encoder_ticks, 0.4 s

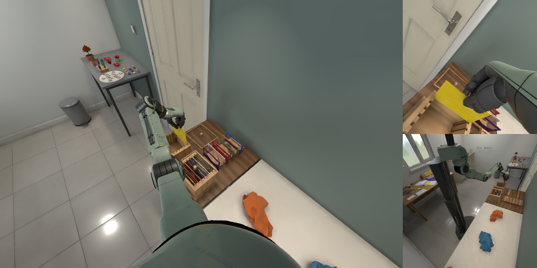R joints -40 48 58 -42 -94 61, 713 351 226, 3 -14 -99, 86 -51 10, 0, tips 20 48 149, 31 66 150, 8 64 150, -13 51 67. Torso joints 709. Base. Head 17 47. Camera 106 23 889, 65 19 -74, 29 -96 0
1593,2598,2710,1573,979,2744,0,20,48,149,31,66,150,8,64,150,-13,51,67,709,0,0,2048,2238,2587

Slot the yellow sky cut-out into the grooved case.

1595,2576,2727,1576,995,2757,0,21,60,145,29,61,148,7,58,147,-13,51,67,709,0,0,2048,2238,2587
